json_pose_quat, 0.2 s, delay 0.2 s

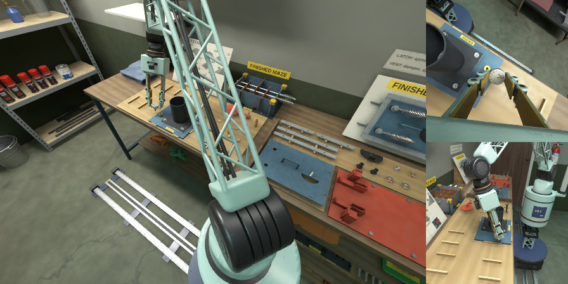R 753 -365 86, -4 36 -93, 91 39 11, 48. Base. Camera 24 145 678, 37 -56 -74, -83 -55 0
{"arm": {"position": [0.753, -0.365, 0.086], "rotation": [0.115, -0.533, -0.826, -0.143], "gripper": 0.048}, "base": [0.000, 0.000, 0.000]}

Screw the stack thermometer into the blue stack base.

{"arm": {"position": [0.720, -0.352, 0.094], "rotation": [0.011, -0.461, -0.887, -0.012], "gripper": 0.043}}
